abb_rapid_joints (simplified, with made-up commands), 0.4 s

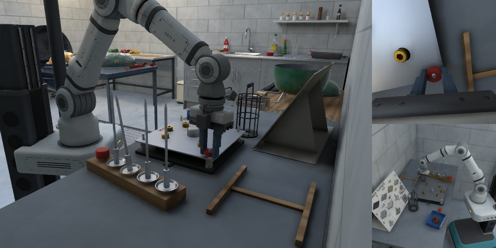R joints 27 30 94 0 57 96, 562 -252 48, 0 0 -100, 84 -54 0, 29. Torso joints 377. Base. Camera 565 -950 356, -9 94 -31, 99 10 1
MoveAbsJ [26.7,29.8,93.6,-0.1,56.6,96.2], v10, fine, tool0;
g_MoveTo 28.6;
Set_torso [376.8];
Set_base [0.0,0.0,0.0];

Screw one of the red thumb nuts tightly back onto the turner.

MoveAbsJ [26.7,29.8,93.5,-0.1,56.7,96.2], v10, fine, tool0;
g_MoveTo 39.4;
